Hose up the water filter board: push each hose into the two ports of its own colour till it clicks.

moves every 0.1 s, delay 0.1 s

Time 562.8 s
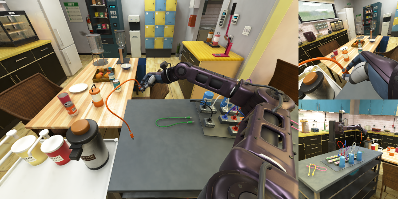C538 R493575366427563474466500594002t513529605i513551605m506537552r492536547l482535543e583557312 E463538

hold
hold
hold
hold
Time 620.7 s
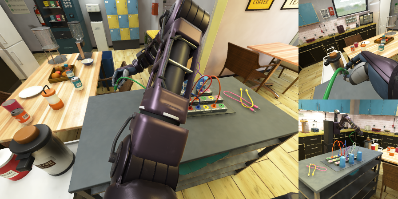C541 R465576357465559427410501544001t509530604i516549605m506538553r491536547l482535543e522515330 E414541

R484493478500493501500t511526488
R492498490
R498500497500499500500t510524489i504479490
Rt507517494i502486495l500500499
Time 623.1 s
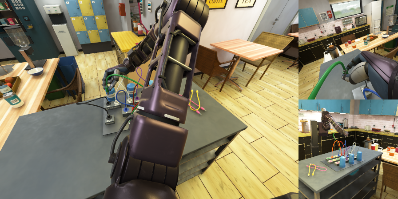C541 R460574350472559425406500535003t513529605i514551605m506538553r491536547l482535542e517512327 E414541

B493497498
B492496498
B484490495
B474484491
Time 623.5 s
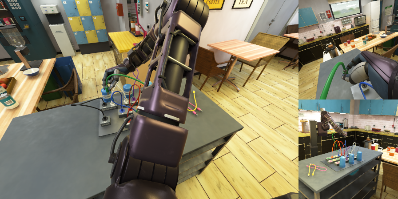C541 R460574350472559425406501535003t513529605i514551605m506538553r491536547l482535542e521512328 E414541

B464478488
B456474486
B450471485
B447468483
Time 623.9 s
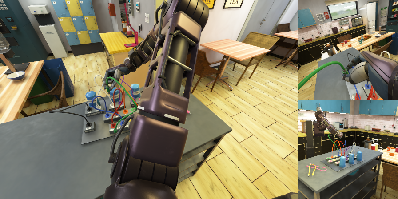C541 R460574350472559425406500535003t513529605i514551605m506538553r491536547l482535542e517512327 E414541

B444467482
B444467482
B445468482
B449470483
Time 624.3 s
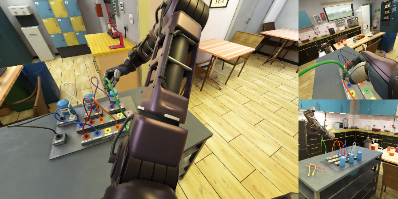C541 R460574350472559425406500535003t513529605i514551605m506538553r491536547l482535542e516512326 E414541

B455473485
B461477488
B469481490
B478486493
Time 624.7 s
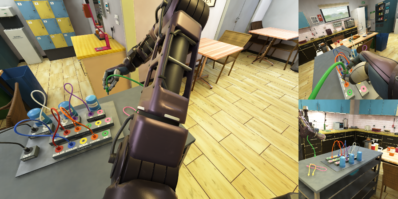C541 R460574350472559425406500535003t513529605i514551605m506538553r491536547l482535542e519512327 E414541

B488493496
hold
hold
hold
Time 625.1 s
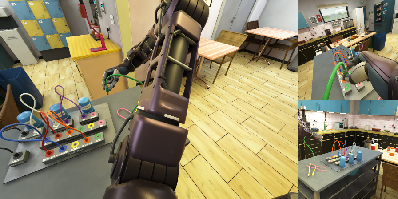C541 R460574350472559425406500535003t513529605i514551605m506538553r491536547l482535542e519512328 E414541

hold
hold
hold
hold
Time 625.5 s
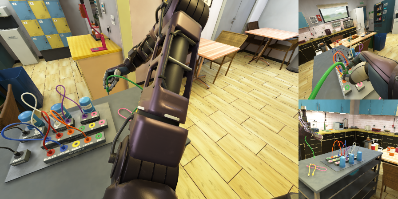C541 R460574350472559425406500535003t513529605i514551605m506538553r491536547l482535542e520512328 E414541

hold
hold
hold
hold
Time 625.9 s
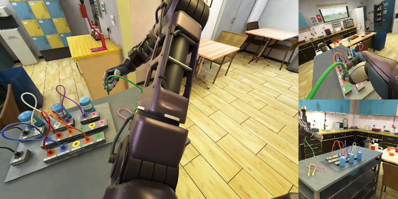C541 R460574350472559425406500535003t513529605i514551605m506538553r491536547l482535542e520512328 E414541

hold
hold
Rt504513495
hold
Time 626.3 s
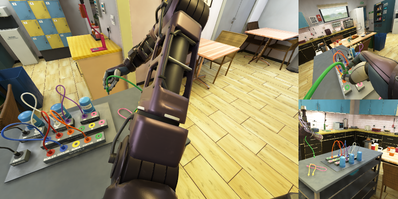C541 R460574350472559425406500535003t513529605i514551605m506538553r491536547l482535542e520512328 E414541

hold
hold
hold
hold
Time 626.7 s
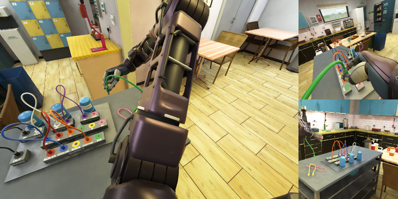C541 R460574350472559425406500535003t514529604i514551605m506538553r491536547l482535542e520512328 E414541

hold
hold
hold
R492500495503500499500
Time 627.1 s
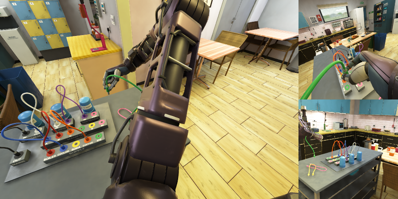C541 R460574350472559425406500535003t514529604i514551605m506538553r491536547l482535542e520512328 E414541

R483500491506500498500
R475501488508500497500
R470501486510501496500
R468501485511501496500t502514495i502486495
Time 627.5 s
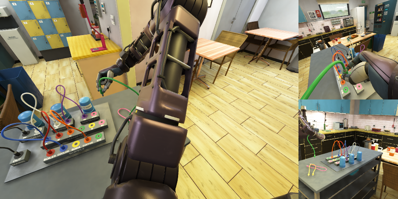C541 R453574347474567430406500535003t514529604i514551605m506538553r491536547l482535542e518509327 E414541

R469501485511500496500t502517494i502484494
R474501487509500497500t503520492i503481492
R480501490507501498500t503522491i503479491
R489500494504501499500t504520492i503481492
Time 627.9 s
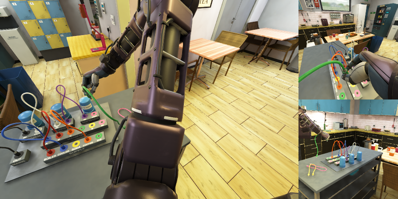C541 R441575342477577440407500536002t513529604i515550605m506538553r491536547l482535542e512504324 E414541

Rt503513496i500488496
hold
R500500499500500500500i502489496
hold
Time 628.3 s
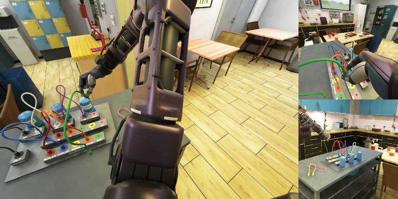C541 R439576341478579443407500536003t514529605i514551605m506538553r491536547l482535542e511503323 E414541

hold
hold
hold
hold
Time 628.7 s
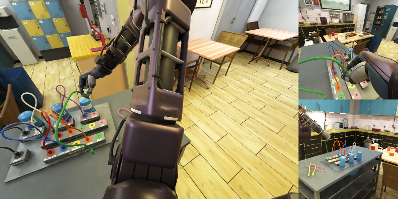C541 R439576341478579443407500536003t514529605i513551605m506538553r491536547l482535542e511503324 E414541

hold
hold
hold
hold
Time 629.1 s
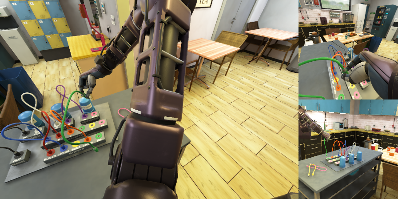C541 R439576341478579443407500536003t514529605i513551605m506538553r491536547l482535542e511503324 E414541

hold
hold
hold
Rt501513495i502488496
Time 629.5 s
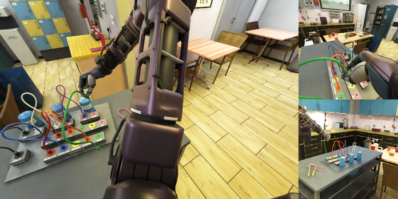C541 R439576341478579442407500536003t514529605i513551605m506538553r491536547l482535542e511503324 E414541

hold
hold
hold
hold
